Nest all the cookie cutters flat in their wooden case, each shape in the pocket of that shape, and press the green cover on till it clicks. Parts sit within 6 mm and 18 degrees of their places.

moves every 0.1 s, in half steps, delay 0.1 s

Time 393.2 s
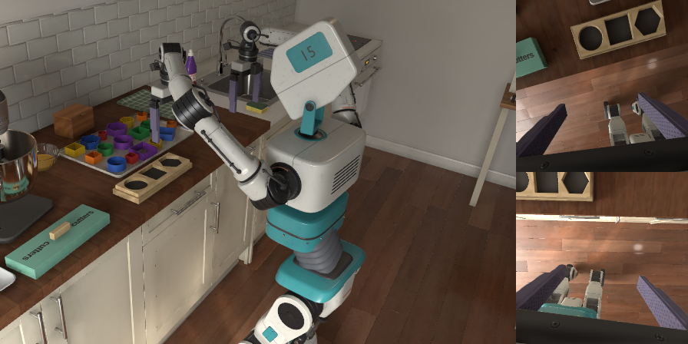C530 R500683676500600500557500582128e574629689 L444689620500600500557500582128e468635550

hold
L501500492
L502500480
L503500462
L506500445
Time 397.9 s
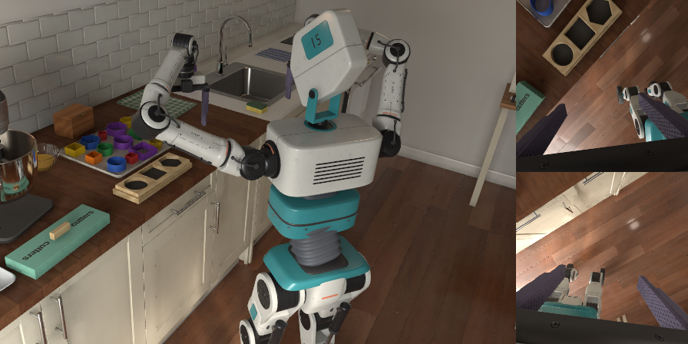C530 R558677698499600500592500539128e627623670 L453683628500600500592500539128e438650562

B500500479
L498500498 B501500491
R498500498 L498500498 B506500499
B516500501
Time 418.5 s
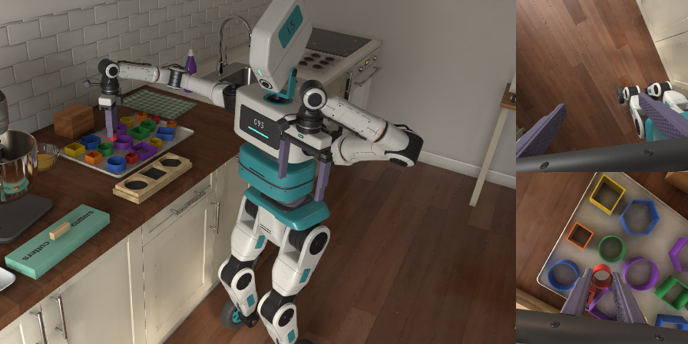C530 R375733697499600501509499600035e429686746 L542683542500600500433500574128e608651550

R557502403498520498500
R555500405498520498500
R555500405500520498500
R557500405500520498500
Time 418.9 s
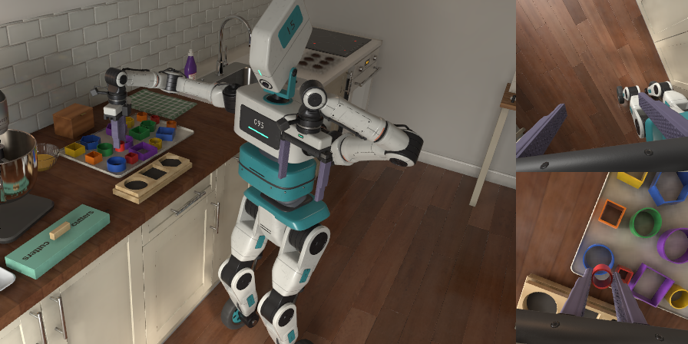C530 R387733676499600500524500597035e425688739 L542683542500600500433500574128e608651550

R557500405498520498500
R555500405498520500500e475504438
R555502405500518500500e477492438
R555504405500516498500e479482433
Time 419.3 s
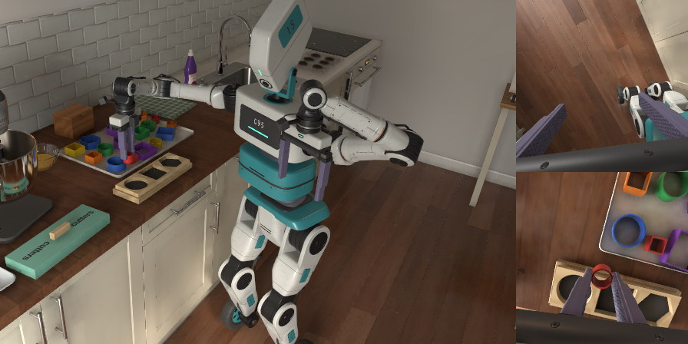C530 R399733655499600500538500592035e419690726 L542683542500600500433500574128e608650550

R548508418498514498500e485486441
R537516437498510500500e490498455
R525522460498506500500e496506470
R511520481e497508488
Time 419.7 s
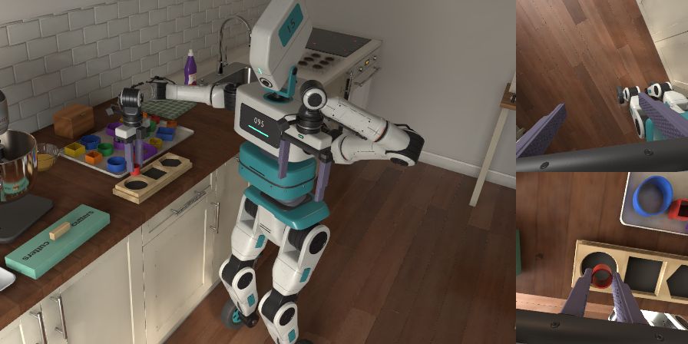C530 R409736639500600501546500589035e415688712 L542683542500600500433500574128e609650550

R502512494
R500506500
hold
hold
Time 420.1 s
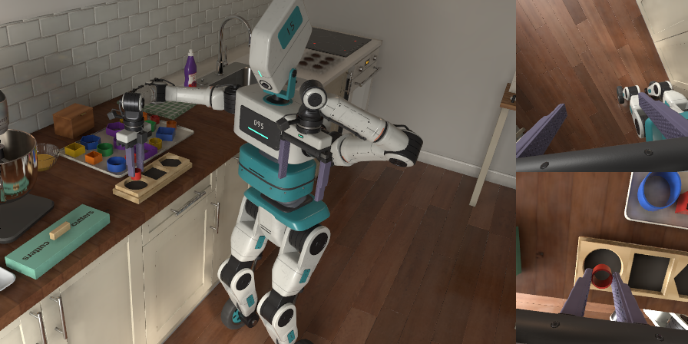C530 R409738638500600500547500588035e415689711 L542683542500600500433500574128e608651550

hold
R498502500
R498506502
R498510504
R498512502
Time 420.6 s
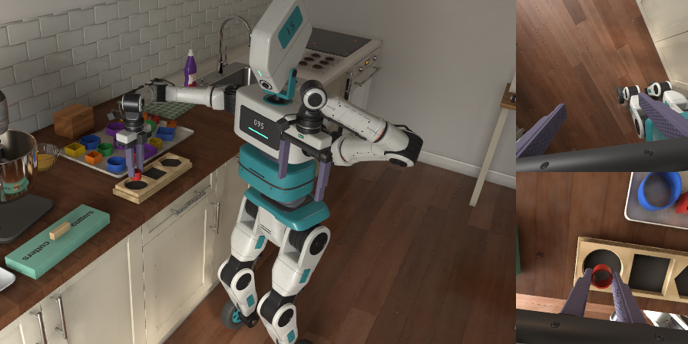C530 R409739638500600500547500588035e415689711 L542683542500600500433500574128e608651550

R500512500
R500512500
R500512500
R500512500
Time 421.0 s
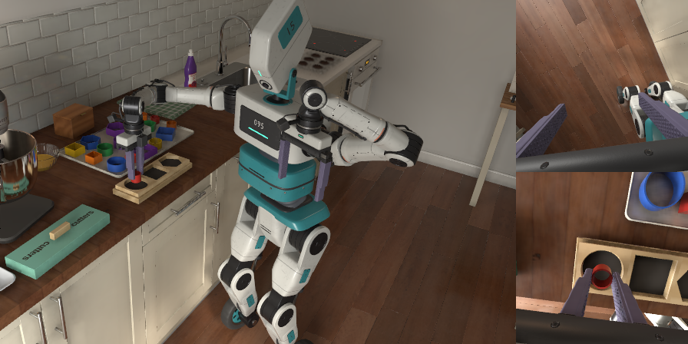C530 R409742638500600500547500588035e415690711 L542683542500600500433500574128e608651550

R500512500
R500510500
R500510500
R500512500
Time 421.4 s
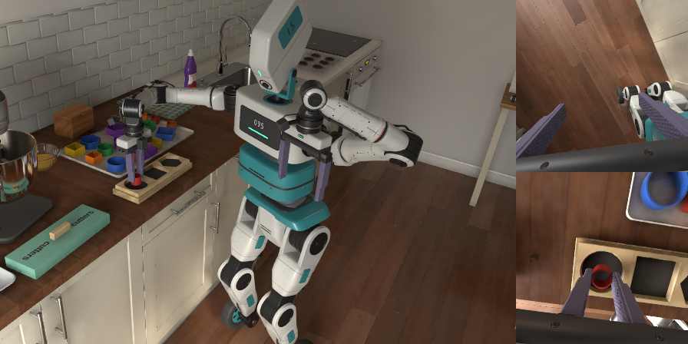C530 R409744638500600500547500588035e415691712 L542683542500600500433500574128e608651550

R500512500
R500512500
R500510500
R500510500
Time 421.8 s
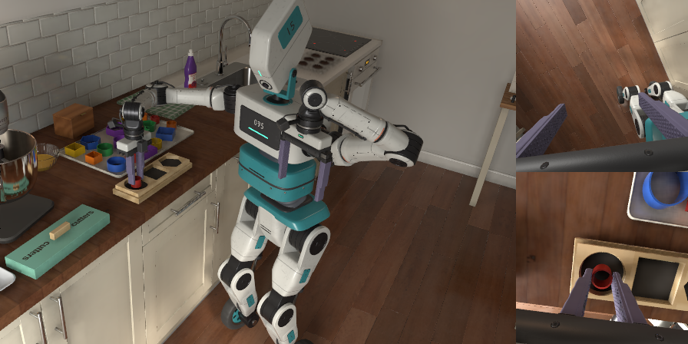C530 R409747638500600500547500588035e415692712 L542683542500600500433500574128e608651550

R500508500
hold
hold
R500502500500500500510
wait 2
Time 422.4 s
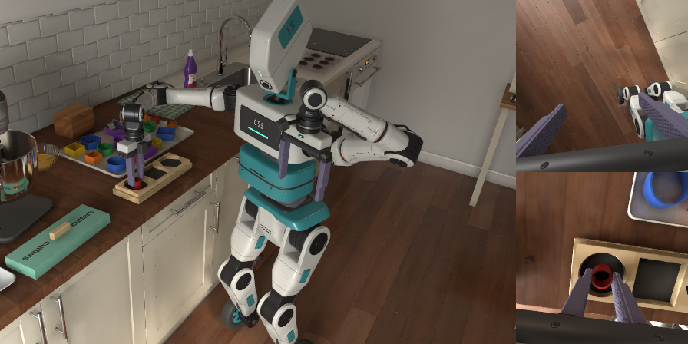C530 R409748638500600500547500588035e415693712 L542683542500600500433500574128e608651550

hold
R500496500
R500484500
R498470506500496500500
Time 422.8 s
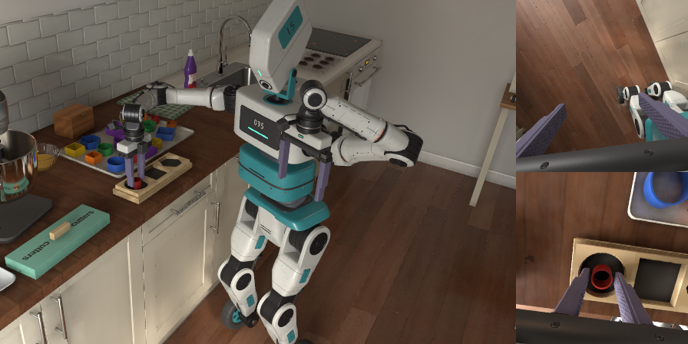C530 R409748638500600500547500588045e415693712 L542683542500600500433500574128e608651550

R494458523500482500500
R489458537500470500500
R487470543500466500500
R486484545500464500500
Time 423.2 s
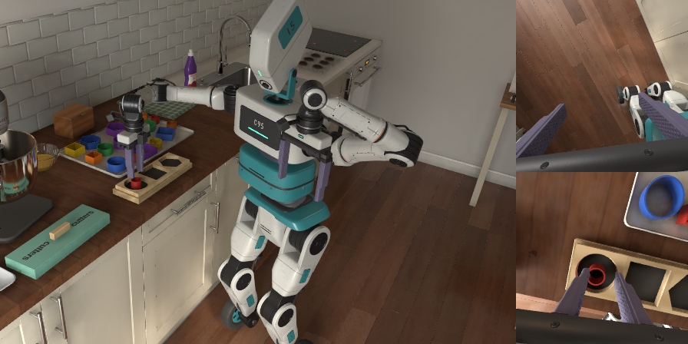C530 R408740643500600500536500593045e416690716 L542683542500600500433500574128e608651550

R486492545502464500500
R486496545502464500500
R486498545500464500500
R485498543500464500500e515492541
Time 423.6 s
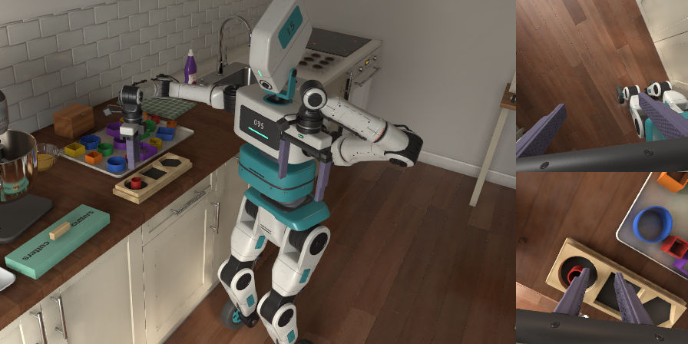C530 R405737653500600500509500600045e418689724 L542683542500600500433500574128e608651550

R487500541502464500500e515492537
R487500541502464500500e515494535
R487502541500464500500e514494531
R485500541500464500500
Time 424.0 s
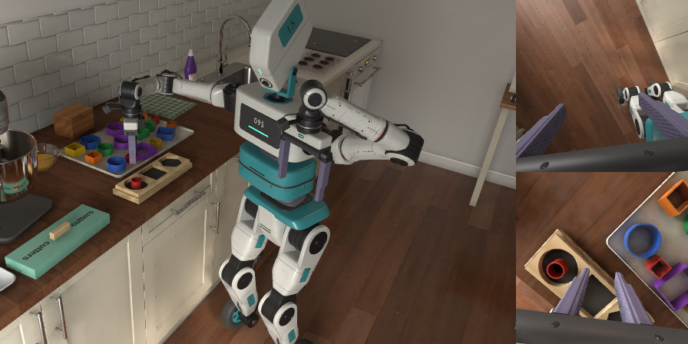C530 R402737662500600500481500598045e422687732 L542683542500600500433500574128e609650550

R487500541500464500500
R487500541500464500500
R487500541502464500500
R487502543502464500500
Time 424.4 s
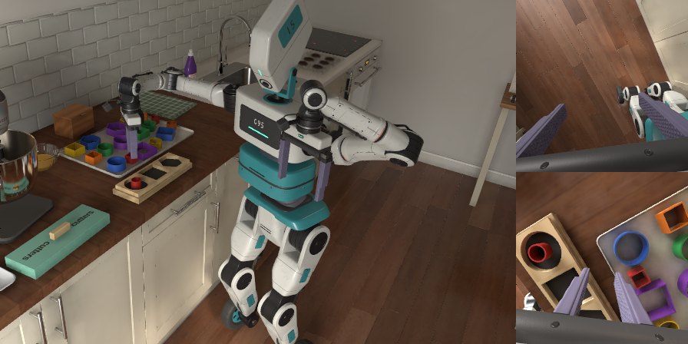C530 R399737671500600499455500589045e426686740 L542683542500600500433500574128e608651550

R486504545500464500500
R486504545500464500500
R486508545500464500500
R485514543500466500500
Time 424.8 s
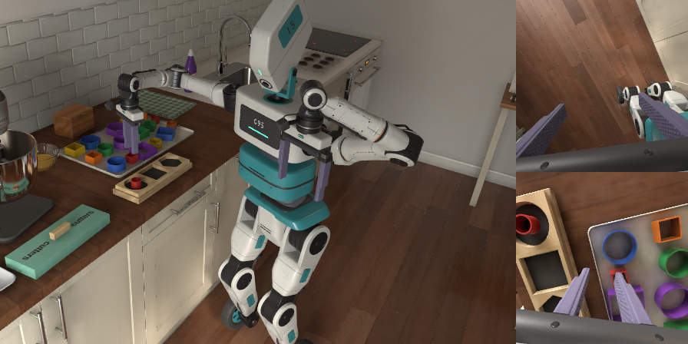C530 R396738681500600500433500574045e430685746 L542683542500600500433500574128e608651550

R487524543500466500500
R489530535502470502500
R494526521502484502500
R498516506500496500500
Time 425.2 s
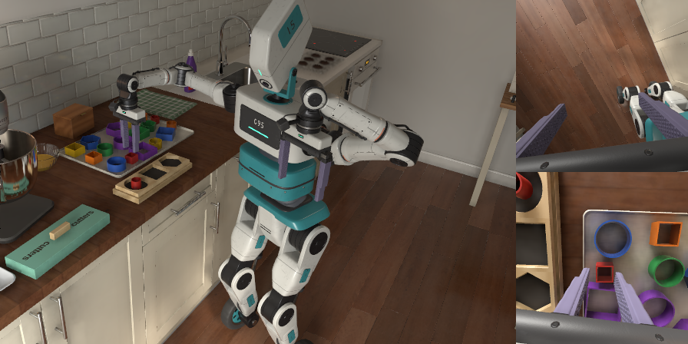C530 R393743690500600500416500555045e434685752 L542683542500600500433500574128e608651550

R500508500
hold
hold
R500508504500492500500
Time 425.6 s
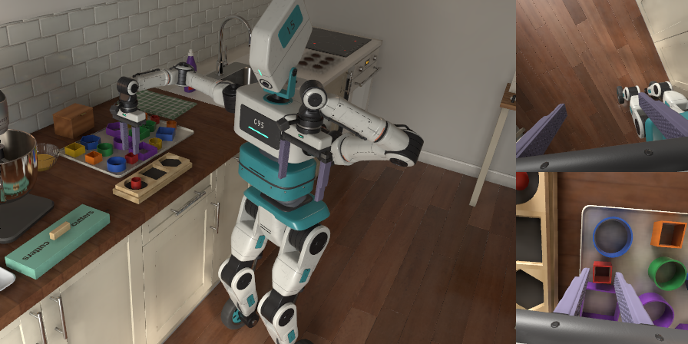C530 R393745690500600500415500553045e435685752 L542683542500600500433500574128e608651550

R500516506500484500500
R500526504500486500500
R500532502500492500500
R500526500500496500500
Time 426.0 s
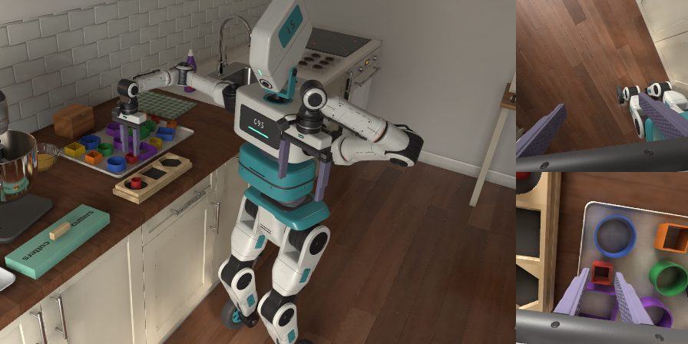C530 R393748691500600500411500546045e436685753 L542683542500600500433500574128e608651550

R500514500
R500506500
hold
hold
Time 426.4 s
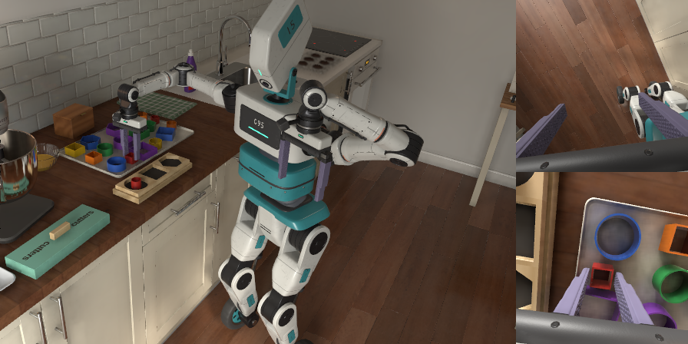C530 R393752691500600500411500545045e436685753 L542683542500600500433500574128e608651550

R500500500500500500484
hold
hold
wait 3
R500494500
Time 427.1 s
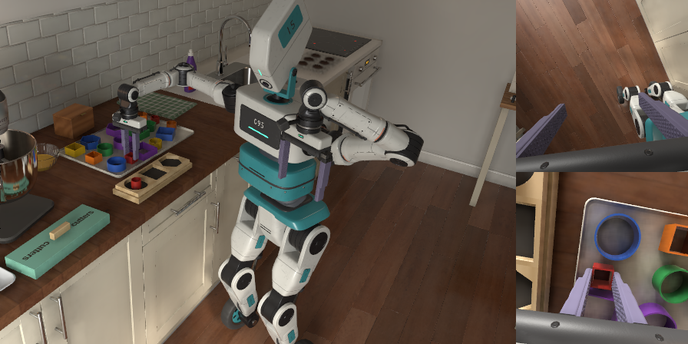C530 R393752691500600500411500545035e436685753 L542683542500600500433500574128e608651550

R500480500500500500491
R502460498500506500500
R504440496500516500500
R507440491500524500500
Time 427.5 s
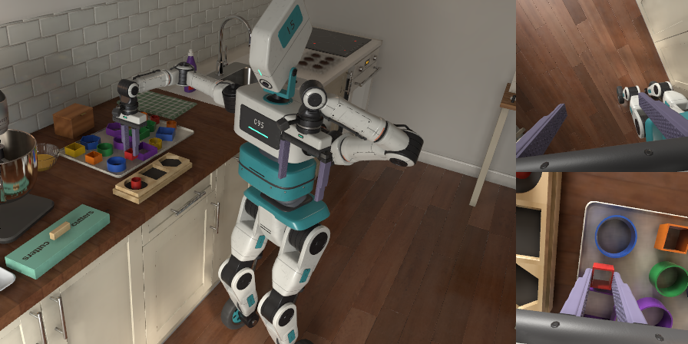C530 R393746691500600500412500548035e436684753 L542683542500600500433500574128e608651550

R513454487500530500500
R517468483502534500500
R520478478502536500500
R522482476500536500500
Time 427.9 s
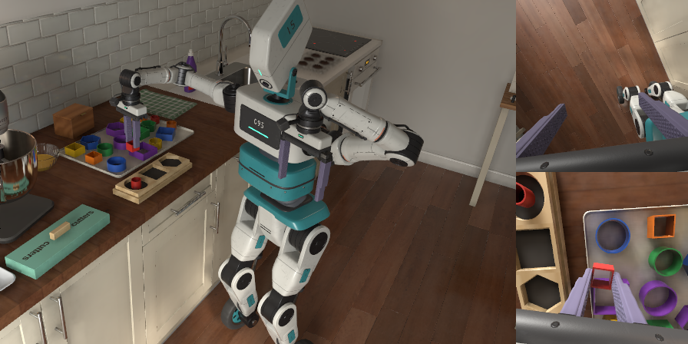C530 R396736688500600500426499567035e434684751 L542683542500600500433500574128e608651550

R524486476500536498500
R524490474498536498500
R522494474500536500500
R522496476500536500500
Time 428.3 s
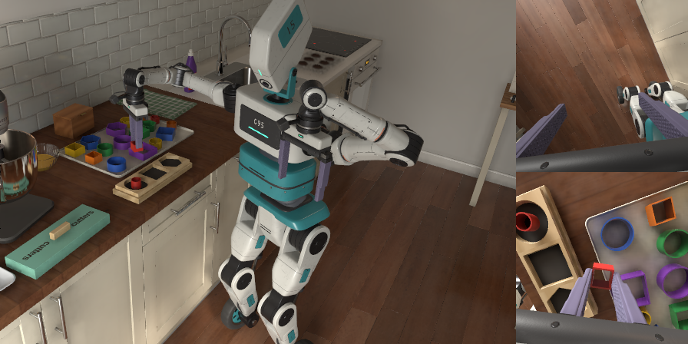C530 R401734682500600500447500585035e432685749 L542683542500600500433500574128e608651550

R522498476500536500500
R522498476498536498500
R522498476498536498500
R522500476500536500500e489498487
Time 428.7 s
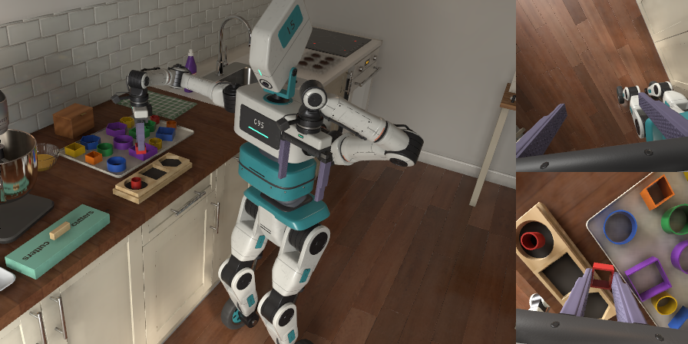C530 R406733677500600500472500596035e430685746 L542683542500600500433500574128e608651550

R524500476500536500500e487496485
R524500474500536500500e489500485
R524500474500536498500e487502483
R524502474500536498500e489502485
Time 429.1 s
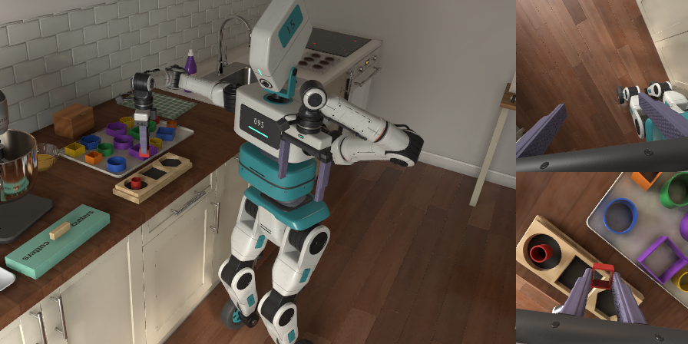C530 R411733672500600500499500600035e428685743 L542683542500600500433500574128e609650550

R524502474498534500500e489500483
R524502474500534500500
R526504474500536500500
R526510474500536500500
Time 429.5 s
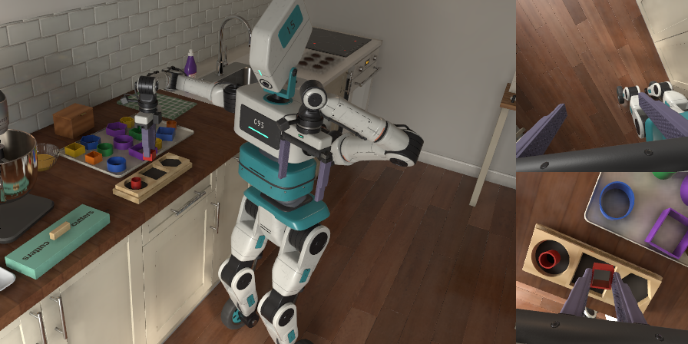C530 R416734666500600500526500597035e425685739 L542683542500600500433500574128e608651550

R526516474500534500500
R518518478498526498500
R509518489498512500500
R504512498500504500500
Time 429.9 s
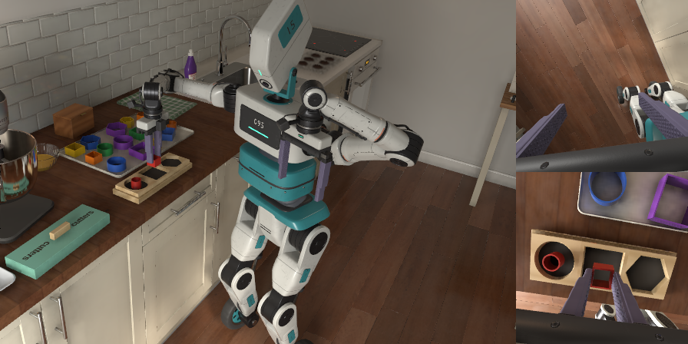C530 R421737661500600500546500589035e423687734 L542683542500600500433500574128e608651550

R500506500
hold
R500500500
hold
R500502500
R500506500
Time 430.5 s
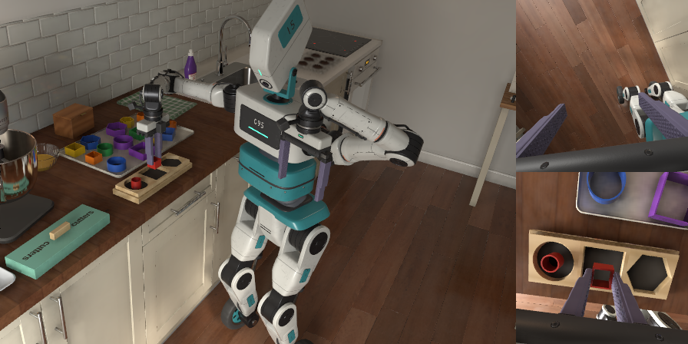C530 R421738661500600500547500588035e423687734 L542683542500600500433500574128e608651550

R500510502
R500512502
R500512500
R500512500
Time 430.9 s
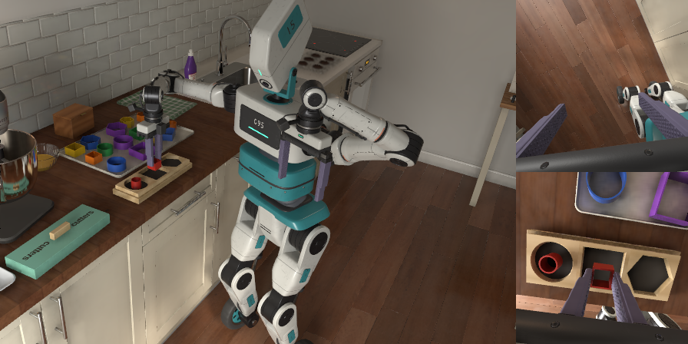C530 R421740661500600500547500588035e423688735 L542683542500600500433500574128e608651550

R500510500
R500510500
R500512500
R500512500
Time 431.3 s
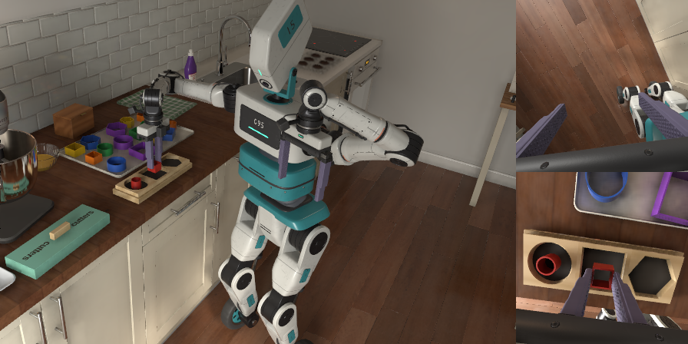C530 R421743661500600500547500588035e423688735 L542683542500600500433500574128e608651550

R500510500
R500510500
R500512500
R500512500
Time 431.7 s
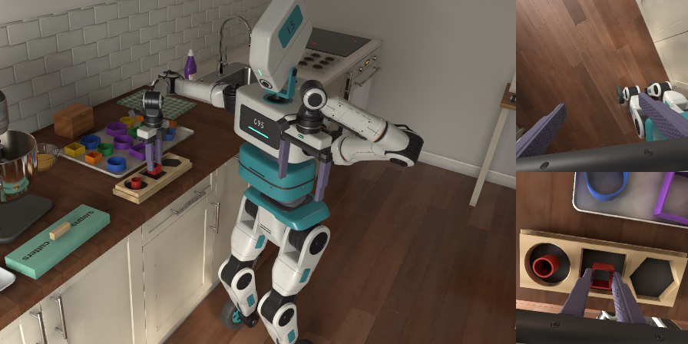C530 R421745661500600500547500588035e423689735 L542683542500600500433500574128e608651550

R500512500
R500510500
R500506500
hold
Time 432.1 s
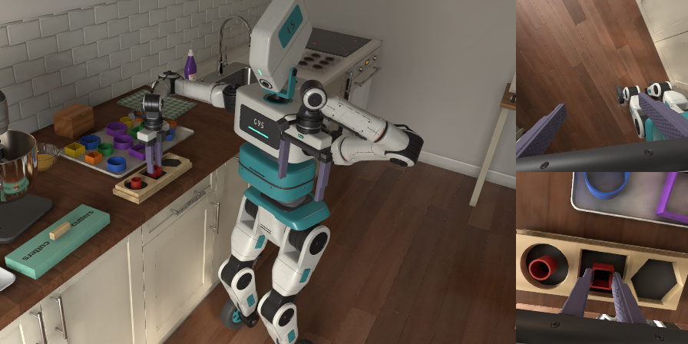C530 R421748661500600500547500588035e423689736 L542683542500600500433500574128e608651550

hold
R500502500500500500510
hold
hold
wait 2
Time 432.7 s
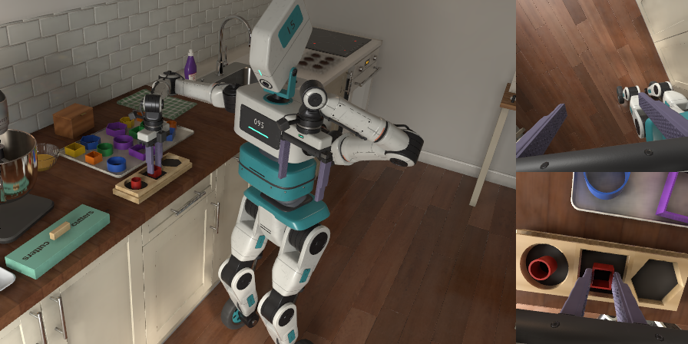C530 R421748661500600500547500588044e423689736 L542683542500600500433500574128e608651550

hold
R500492500
R500480500
R499468508500498500500
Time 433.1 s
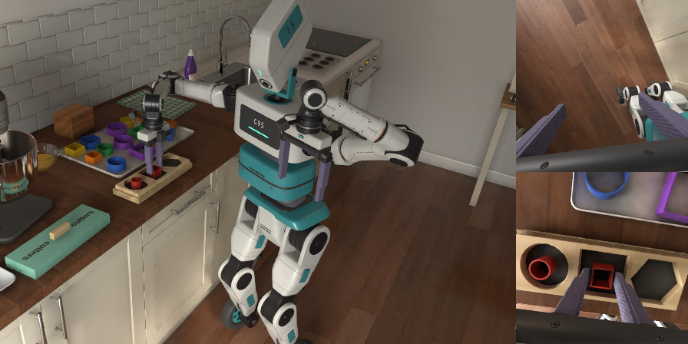C530 R421747661500600500547500588045e423689736 L542683542500600500433500574128e608651550

R494458529500496500500
R490458555500492500500
R484470581500490500500
R482484598500488500500
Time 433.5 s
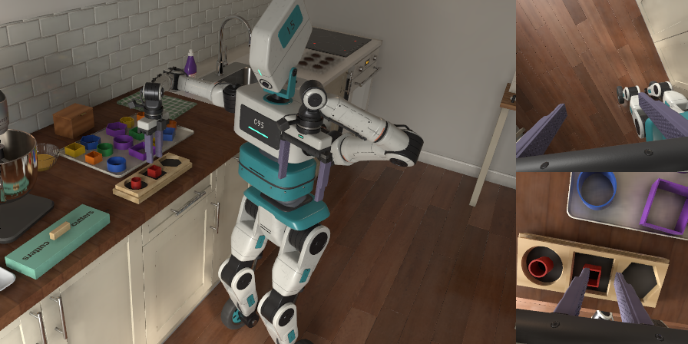C530 R420738670500600500543500590045e426687741 L542683542500600500433500574128e608651550

R482494604500486500500
R482498604502486500500
R480500604502486500500
R480502604502484500500e578484554
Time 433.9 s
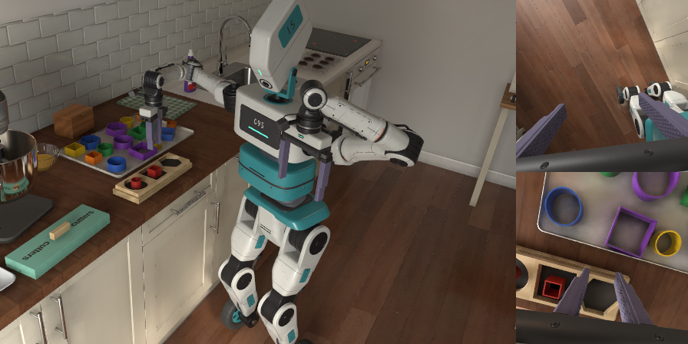C530 R416737692500600499534501594045e443682759 L542683542500600500433500574128e608651550

R480500604502484500500e576490546
R480500604500484500500e573490536
R482500604500484500500e566494529
R482500604502484500500
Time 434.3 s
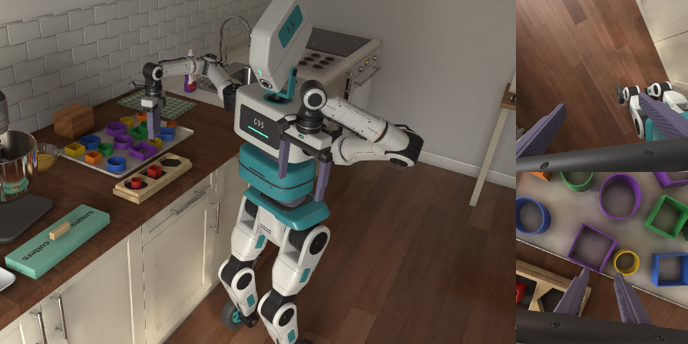C530 R411737715500600499522501598045e460679770 L542683542500600500433500574128e609651550

R480500604502484502500
R480500604502484502500
R480500604502484500500
R480500604502484500500e525502506
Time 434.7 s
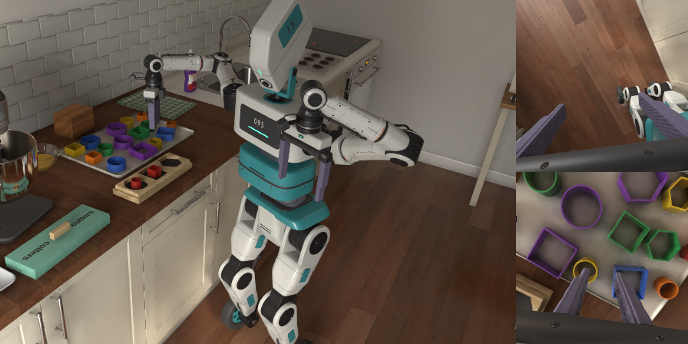C530 R407737738500600499510501599045e472677774 L542683542500600500433500574128e609650550

R480500604502484500500e518504505
R482500604502484500500e512504503
R480500604502484502500
R480504602502486502500
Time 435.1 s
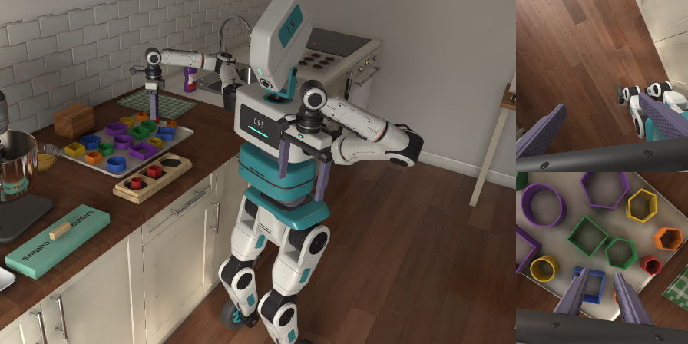C530 R403737761501600499498501600045e476678775 L542683542500600500433500574128e609650550

R480510600502488500500
R481518590502488500500
R485528567502492502500
R491532541502496502500
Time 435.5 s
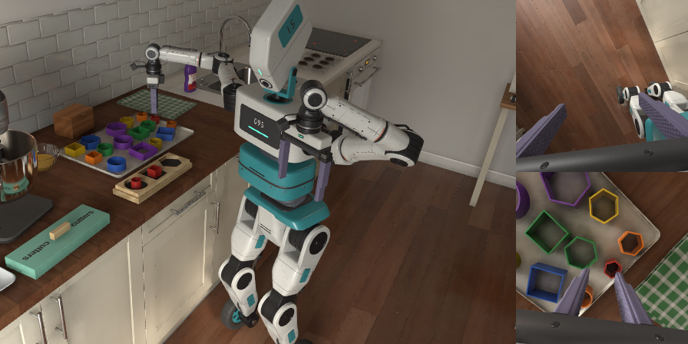C530 R400740781501600499489501599045e474678774 L542683542500600500433500574128e609650550

R495526516
R498516504
R498506500
hold
